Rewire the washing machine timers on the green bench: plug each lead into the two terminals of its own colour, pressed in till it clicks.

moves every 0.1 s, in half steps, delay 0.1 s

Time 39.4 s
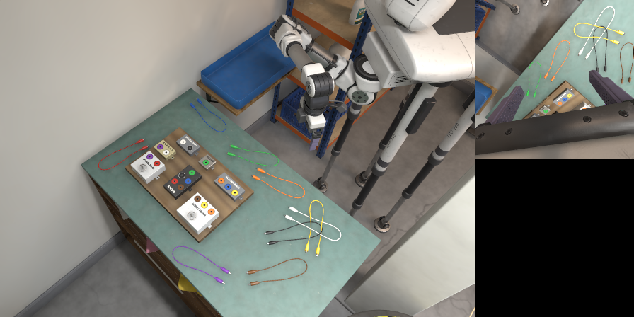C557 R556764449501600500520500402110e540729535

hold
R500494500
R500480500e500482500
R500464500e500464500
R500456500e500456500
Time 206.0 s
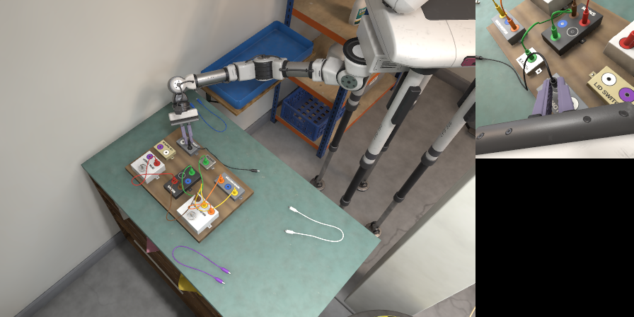C557 R452828482520570431404500472011e527788549

R500510500
R500510500
R500512500
R500516500
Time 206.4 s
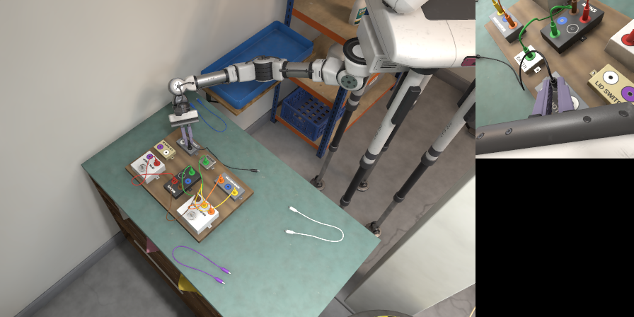C557 R452830482520570431404500472011e527789549

R500520500
R500520502
R500524502
R500526502
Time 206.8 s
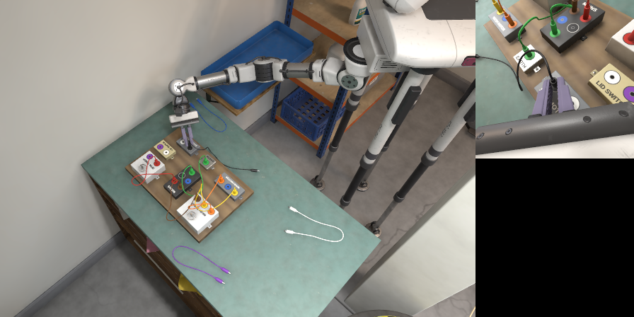C557 R452831482520569430404500472011e527789548

R500526502
R498530502
R498534502
hold
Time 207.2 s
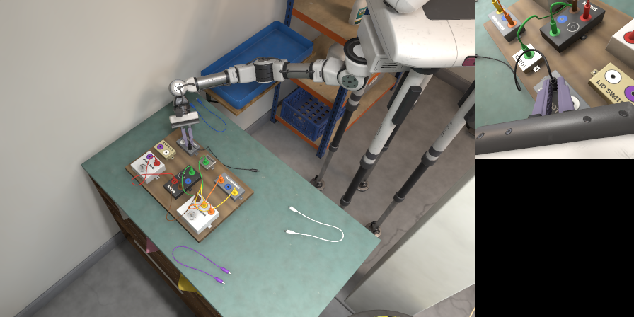C557 R452832482520568429404499472011e527790548

R498504500500500500500
hold
hold
hold
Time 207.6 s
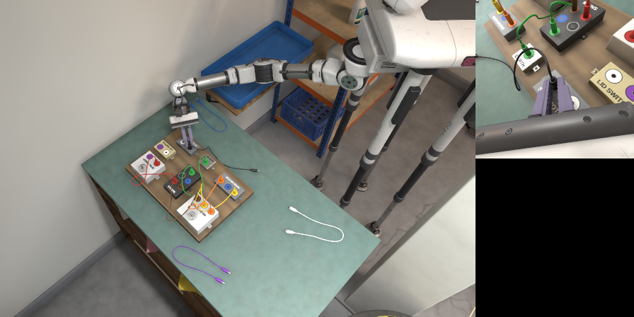C557 R452833482521567429404500472011e527790548

hold
hold
R500500500500500500500
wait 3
R500500500500500500510
hold
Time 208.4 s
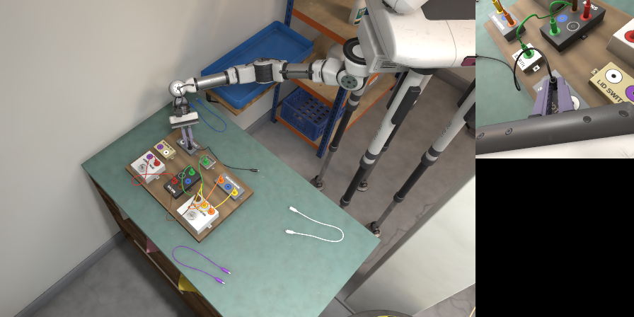C557 R452833482520567429404499472011e527790548

hold
hold
hold
R496496504
R495490512
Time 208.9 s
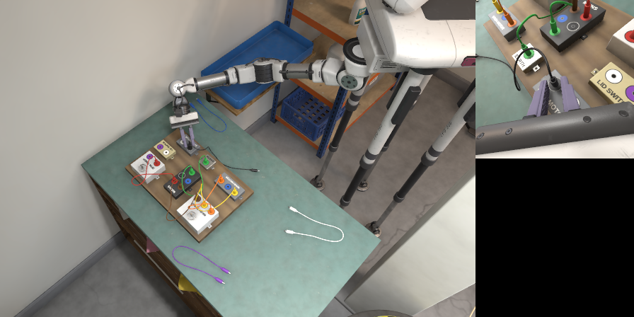C557 R452832482521567429404499472021e527790548

R493474520504500502500
R491452528512500503500
R491426528522500507500
R493404526532502509507
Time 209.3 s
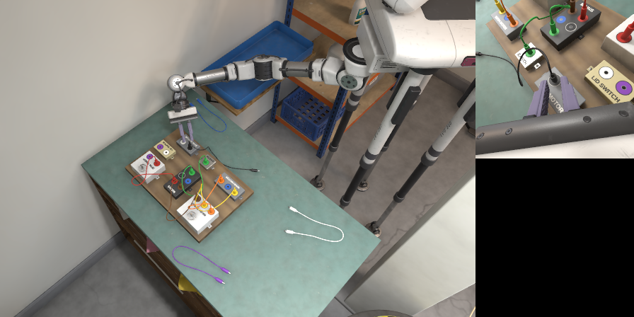C557 R451828485520569431404499472021e526786550

R495398512542508510500
R494404494546516510500
R501424476544528508500
R510450462538542504500
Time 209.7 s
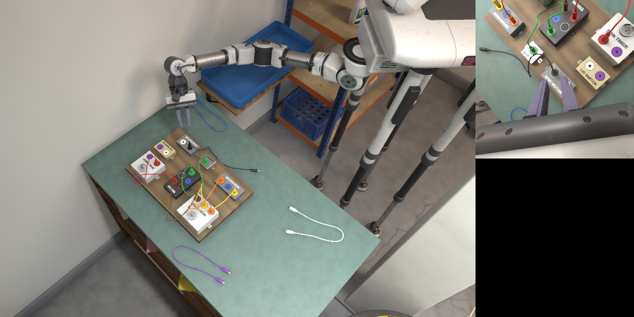C557 R449806488510588455403500478021e524769553

R528474453530554499500
R548490450526564495500
R568498453524570493500
R586500458522570491500
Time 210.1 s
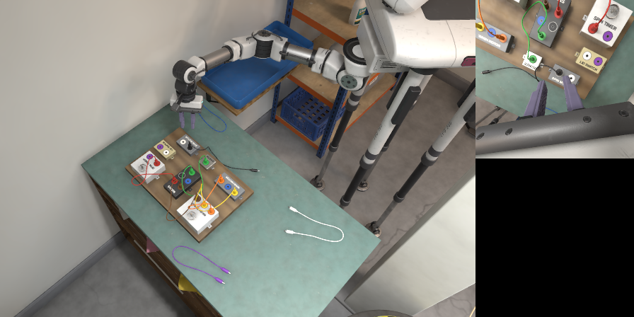C557 R453798481499597475400501510028e522758552

R597500466519570487500e498484494
R603500472519570483500
R605500474517570481500
R607500476515570479500
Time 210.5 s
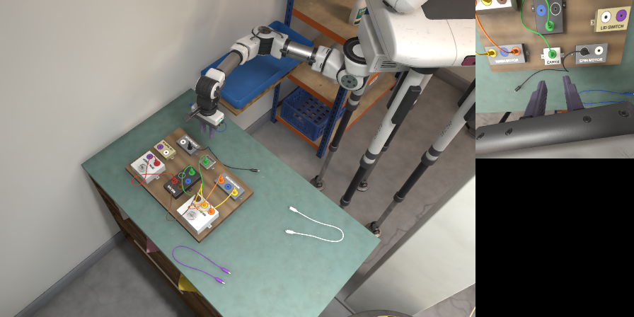C557 R472798472497600493419502558028e522753551

R611498477513570475500e500466490
R611498479511568474500e504460498
R607504480507566474500e504486506
R601512480505564474500e502510510
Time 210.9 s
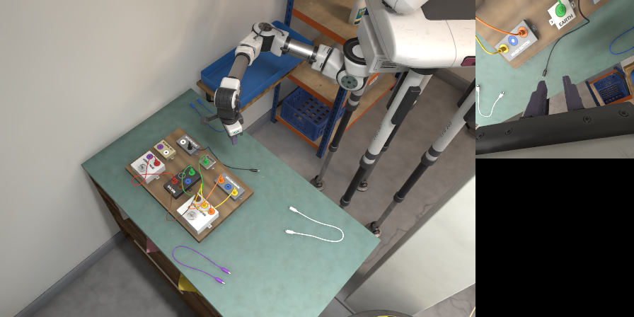C557 R499798466513599502465502594028e522747549

R583532485501554478500
R562556487499540482500
R538586490500526488500
R518610491500514494500
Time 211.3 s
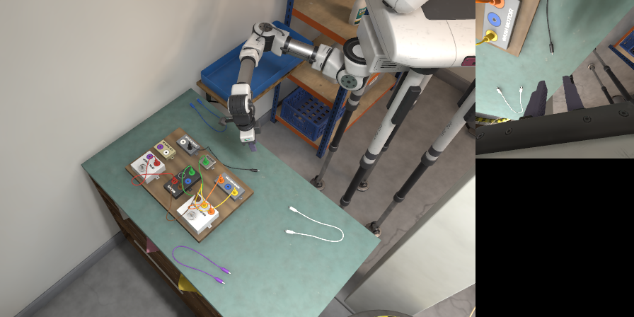C557 R515803463527596497501503600028e523751552

R506616494498506496500
R502604496498502498500
R500580498500502500500
R500556498
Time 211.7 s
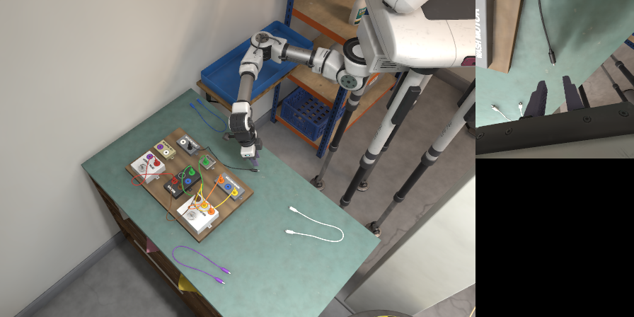C557 R519829461531595494511503599028e523763552

R500530498
R500510500
hold
R500500500e502508504
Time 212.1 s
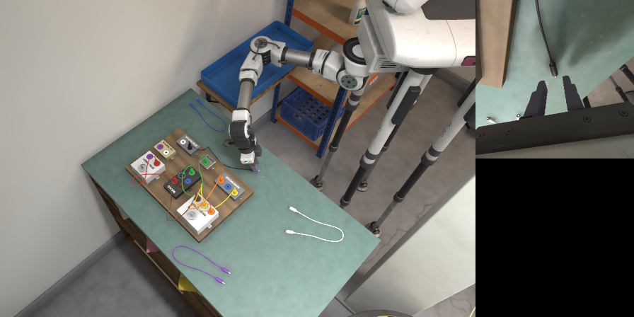C557 R519837461531595494511502599028e523767551

hold
hold
hold
R498502500500500496500
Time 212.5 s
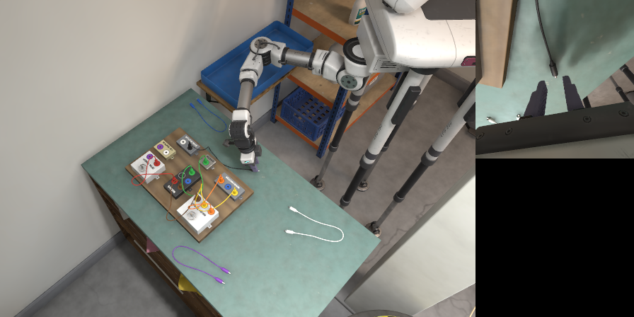C557 R519837461531595494511503599028e523768552

R498504500500500488500
R498506500499502482500
R498508500499502482500
R496508500497500482500
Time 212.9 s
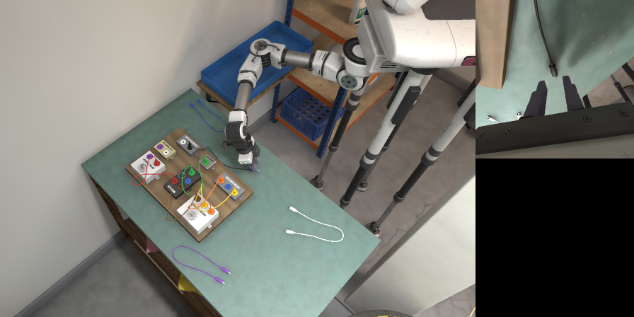C557 R519837461536593494512502599028e523770551

R496506500497500482500
R496506500497502482500
R498506502497500482500
R498508500497500482500
